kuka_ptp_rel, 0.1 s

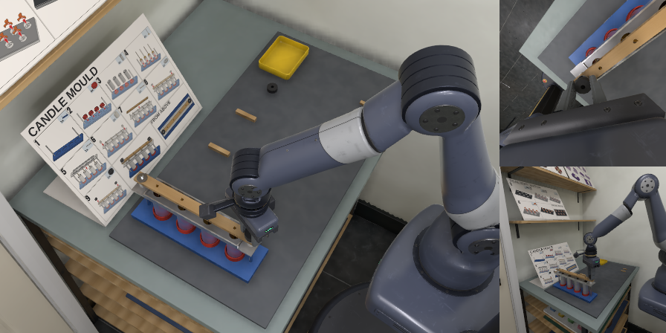R joints -33 33 95 0 52 140, 409 230 159, -1 0 -100, 96 -29 0, 28. Torso joints 588. Base. Camera 102 642 1166, 34 -44 -83, -79 -62 1

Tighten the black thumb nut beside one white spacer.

PTP_REL {A1 -0.02, A2 -0.01, A3 0.04, A4 -0.04, A5 0.00, A6 0.52}
GRIP(38.4)
